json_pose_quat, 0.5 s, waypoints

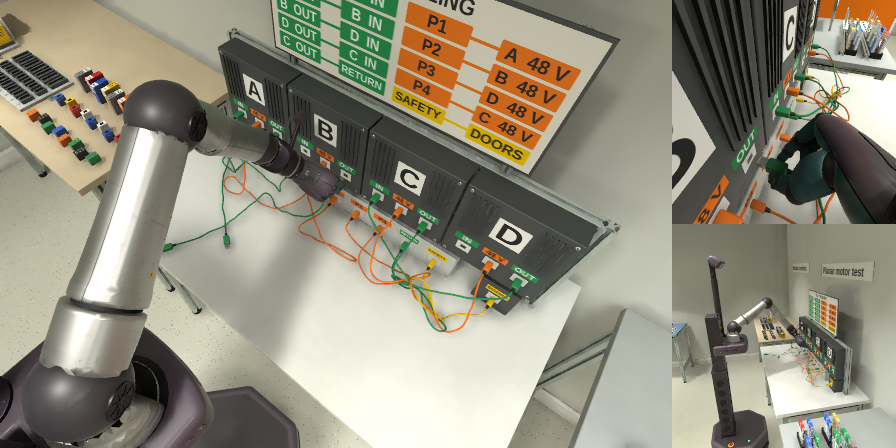R 695 77 972, 56 -1 -83, -1 -100 1, 5, tips 17 32 124, 16 59 126, 6 45 62, -10 43 56, -22 42 51. Base. Camera 153 -298 1760, 47 32 -83, 60 -80 3
{"arm": {"position": [0.695, 0.077, 0.972], "rotation": [0.005, 0.957, -0.003, 0.291], "gripper": 0.005, "thumb": [0.017, 0.032, 0.124], "index": [0.016, 0.059, 0.126], "middle": [0.006, 0.045, 0.062], "ring": [-0.010, 0.043, 0.056], "little": [-0.022, 0.042, 0.051]}, "base": [0.000, 0.000, 0.000]}

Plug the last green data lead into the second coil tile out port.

{"arm": {"position": [0.713, 0.076, 0.972], "rotation": [0.007, 0.959, 0.024, 0.284], "gripper": 0.000, "thumb": [0.018, 0.044, 0.120], "index": [0.018, 0.047, 0.122], "middle": [0.006, 0.045, 0.063], "ring": [-0.011, 0.044, 0.055], "little": [-0.022, 0.041, 0.051]}}
